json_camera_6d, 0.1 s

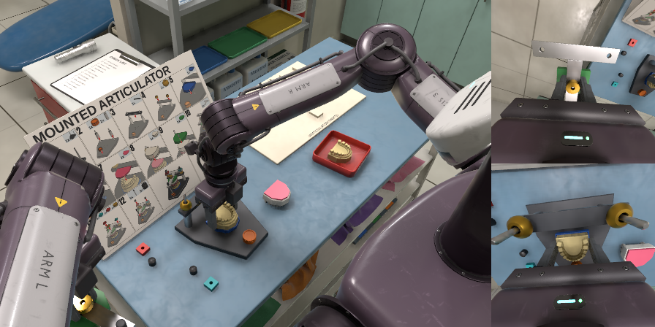R -51 112 930, -1 70 72, 63 -55 55, 59. L -246 208 625, -1 70 71, 45 -63 63, 26. Base. Camera 791, 1 -70 -72
{"right": {"position": [-0.051, 0.112, 0.930], "rotation": [-0.773, -0.460, 0.436, 0.634, -0.547, 0.547], "gripper": 0.059}, "left": {"position": [-0.246, 0.208, 0.625], "rotation": [-0.892, -0.331, 0.307, 0.451, -0.634, 0.628], "gripper": 0.026}, "base": [0.000, 0.000, 0.000]}

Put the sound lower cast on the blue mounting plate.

{"right": {"position": [-0.050, 0.112, 0.930], "rotation": [-0.774, -0.460, 0.436, 0.633, -0.547, 0.547], "gripper": 0.073}, "left": {"position": [-0.246, 0.207, 0.624], "rotation": [-0.892, -0.331, 0.306, 0.451, -0.633, 0.629], "gripper": 0.000}, "base": [0.000, 0.000, 0.000]}
